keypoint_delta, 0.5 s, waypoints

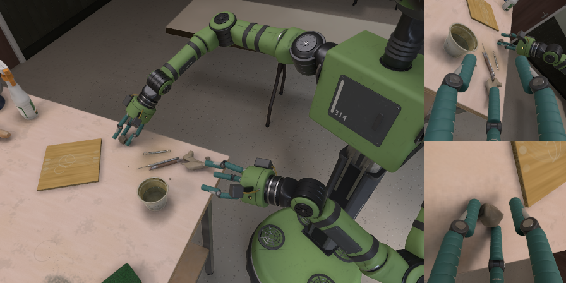R -315 770 719, -60 72 -35, -62 -70 -36, 40. L -12 608 439, -86 26 44, -10 -93 34, 52. Camera 1763, -1 74 67, 100 2 0

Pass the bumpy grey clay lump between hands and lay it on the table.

R499501500489486492514515506 L499500500
